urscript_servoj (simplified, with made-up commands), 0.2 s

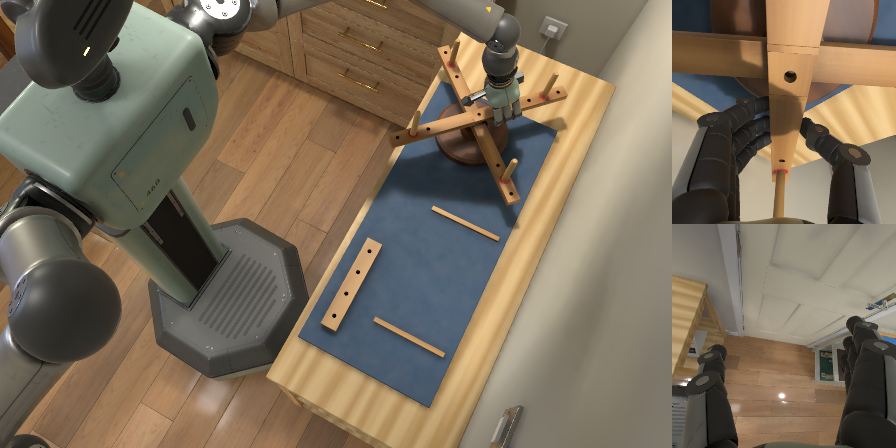R joints 137 1 105 138 77 -16 -159, 446 -490 455, 74 -11 -67, 17 -92 34, 126, tips 0 -75 145, 23 74 147, 0 74 147, -23 74 147. L joints 65 66 -89 59 -54 -6 41, 537 651 112, 18 17 -97, -74 68 -2, 26, tips 0 24 144, 23 -20 147, 0 -20 147, -23 -20 146. Torso joints 884. Base. Camera 614 -245 1417, -19 30 -93, 86 51 -1
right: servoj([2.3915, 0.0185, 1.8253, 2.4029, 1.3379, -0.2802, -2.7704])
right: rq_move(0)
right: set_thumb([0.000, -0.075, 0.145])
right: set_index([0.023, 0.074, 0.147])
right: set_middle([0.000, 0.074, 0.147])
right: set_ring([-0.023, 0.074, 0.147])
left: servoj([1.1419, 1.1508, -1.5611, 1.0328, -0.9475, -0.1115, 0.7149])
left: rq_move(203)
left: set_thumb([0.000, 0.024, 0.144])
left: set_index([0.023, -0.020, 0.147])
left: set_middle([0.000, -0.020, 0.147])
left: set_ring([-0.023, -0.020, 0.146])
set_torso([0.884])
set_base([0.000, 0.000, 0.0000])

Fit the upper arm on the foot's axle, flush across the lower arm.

left: servoj([1.1361, 1.1459, -1.5614, 1.0237, -0.9440, -0.1069, 0.7128])
left: rq_move(233)
left: set_thumb([0.000, -0.004, 0.132])
left: set_index([0.023, -0.005, 0.141])
left: set_middle([0.000, -0.004, 0.141])
left: set_ring([-0.023, -0.003, 0.141])
set_base([0.000, 0.000, -0.0002])
